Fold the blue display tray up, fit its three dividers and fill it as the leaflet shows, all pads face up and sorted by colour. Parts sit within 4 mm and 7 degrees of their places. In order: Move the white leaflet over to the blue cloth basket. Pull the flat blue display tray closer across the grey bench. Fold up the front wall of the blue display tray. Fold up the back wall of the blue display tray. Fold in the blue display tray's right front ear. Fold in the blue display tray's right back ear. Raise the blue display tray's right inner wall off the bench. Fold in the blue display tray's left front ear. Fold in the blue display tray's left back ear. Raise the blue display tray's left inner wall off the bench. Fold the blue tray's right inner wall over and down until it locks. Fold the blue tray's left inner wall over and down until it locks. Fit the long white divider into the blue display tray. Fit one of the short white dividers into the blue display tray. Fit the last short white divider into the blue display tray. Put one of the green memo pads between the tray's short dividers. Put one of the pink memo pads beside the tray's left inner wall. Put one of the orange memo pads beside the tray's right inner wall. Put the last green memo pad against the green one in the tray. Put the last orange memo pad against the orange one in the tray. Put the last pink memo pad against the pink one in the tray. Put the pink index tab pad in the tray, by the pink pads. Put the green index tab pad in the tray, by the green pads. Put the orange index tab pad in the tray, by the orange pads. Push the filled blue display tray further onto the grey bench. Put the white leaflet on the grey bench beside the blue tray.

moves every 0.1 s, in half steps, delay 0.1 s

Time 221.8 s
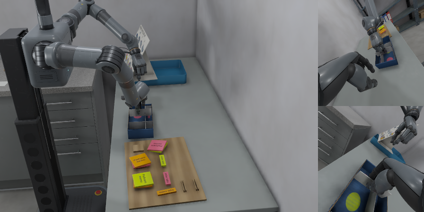C528 R464712632498599510490490599000t517538623i524552625m506552624r486543556e450606543 L465682685505600493453509588009t517472624i525435625m506456575r487460567e386589742

R500522500
R500518500
R498514498
R500508498
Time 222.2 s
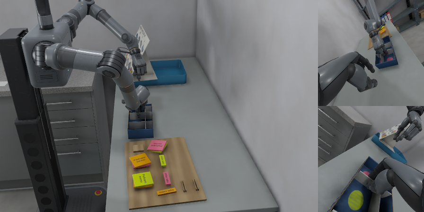C528 R464717632498599510489490599000t517538623i524552625m506552624r486543556e450610543 L465682685505600493453509588009t517472624i525435625m506456575r487460567e386589742

hold
hold
hold
Rt501508498i500495498m500497499
Rt500501500i500499500m500499500
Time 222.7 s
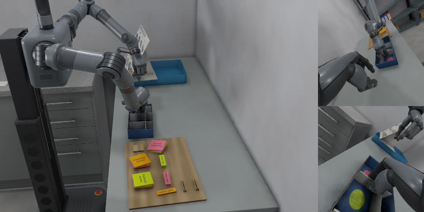C528 R464717632498599510490490599000t517538623i524552625m506552624r486543556e450610543 L465682685505600493453509588009t517472624i525435625m506456575r487460567e386589742

Rt500499500i500501500m500501500
Rt500499500i500502500m500502500
Rt500498499i500503499m500502499
Rt500498499i501507501m500503499
